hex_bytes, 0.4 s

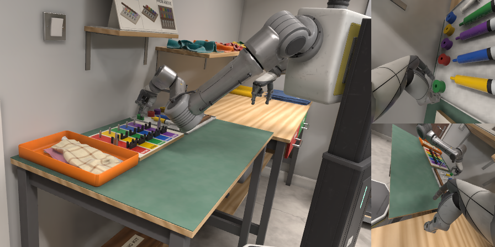R 402 304 1482, 0 100 0, -92 0 -40, 47, tips 12 8 134, 16 94 136, 7 47 81, -11 43 71. L -161 398 1390, -36 93 -13, 35 0 -94, 26, tips 14 -22 134, 17 -80 135, 7 -47 80, -11 -44 71. Base. Camera 434, 3 29 96, 99 -11 0

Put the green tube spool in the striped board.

8008008008008008008CF800800800800800800800800800800800800830803880800800800C05800800800800800800800800800800800800800800800
